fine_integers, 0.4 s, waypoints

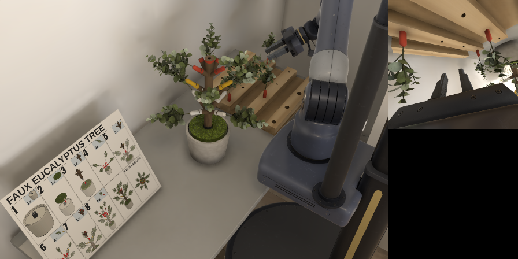R 417 -351 153, 63 57 -53, -71 70 -8, 30. Base. Camera -218 965 1173, 43 -56 -71, -80 -60 -1
41677,-35132,15305,-8705,19667,3760,2962,0,0,0

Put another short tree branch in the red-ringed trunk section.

40209,-42400,8434,-5874,20351,3400,2962,12,-8,3
